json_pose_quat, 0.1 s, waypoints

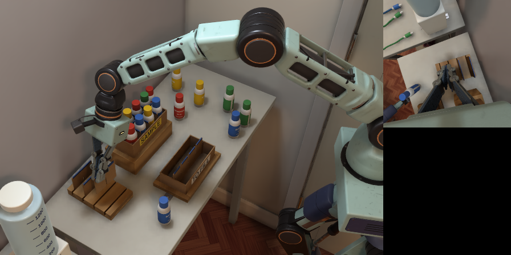R 699 87 129, 15 30 -94, 89 -45 0, 1. Camera 373 817 1153, 8 -67 -74, -99 -15 3
{"arm": {"position": [0.699, 0.087, 0.129], "rotation": [0.088, -0.838, -0.519, -0.144], "gripper": 0.001}}

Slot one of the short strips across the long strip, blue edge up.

{"arm": {"position": [0.690, 0.079, 0.141], "rotation": [0.083, -0.856, -0.489, -0.146], "gripper": 0.000}}
